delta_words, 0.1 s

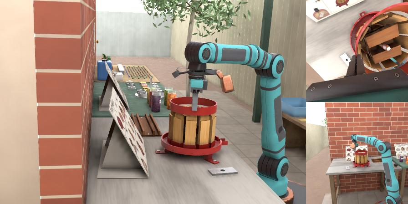R 183 361 1457, 0 100 2, 5 -2 100, 2. Camera 594, 1 23 97, 100 -4 0

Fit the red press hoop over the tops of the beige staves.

R down 6 tipaway 0 close 2
